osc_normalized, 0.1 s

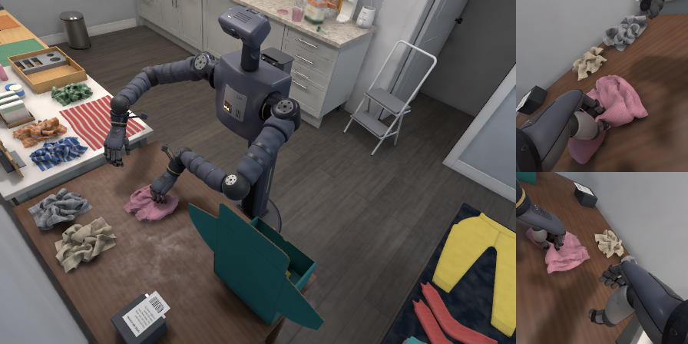R 516 -235 118, -2 5 -100, 81 59 1, 57, tips 15 11 124, 21 83 125, 4 83 125, -12 83 121, -28 85 109. L 486 -38 18, 8 -3 -100, -100 -3 -8, 0, tips 15 -43 124, 22 -57 126, 4 -54 125, -12 -47 120, -28 -51 110. Base. Camera 877 757 1057, -56 -43 -71, -69 72 11

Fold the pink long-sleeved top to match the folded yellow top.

[0.000, 0.000, 0.000, 0.000, 0.000, 0.000, -0.18, 0.000, 0.000, 0.000, 0.000, 0.000, 0.000, 0.000, 0.000, 0.000, 0.000, 0.000, 0.000, 0.000, 0.000, 0.000, 0.001, 0.000, 0.003, 0.000, 0.000, 0.000, 1.00, 0.000, 0.000, 0.000, 0.000, 0.000, 0.000, 0.000, 0.000, 0.000, 0.000, 0.000, 0.000, 0.000, 0.000, 0.000, 0.000, 0.000, 0.000]
